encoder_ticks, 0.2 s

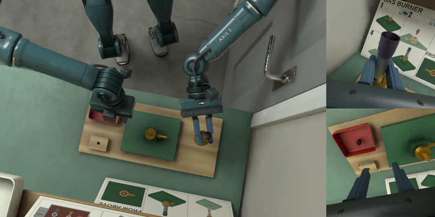R joints 103 23 -113 87 -92 72 -92, 550 -120 144, 23 -11 -97, 41 91 -1, 45. L joints 92 28 -118 91 2 -53 -67, 675 112 182, 96 -9 -27, -10 -100 0, 21. Torso joints 397. Base. Camera 683 -13 1016, -14 4 -99, 23 97 0
3216,2312,762,3033,998,2871,999,45,3098,2366,705,3082,2067,1441,1280,21,397,0,0,2048

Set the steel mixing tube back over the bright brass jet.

3242,2407,748,3147,979,2874,1017,45,3099,2367,705,3083,2067,1440,1280,10,397,0,0,2048
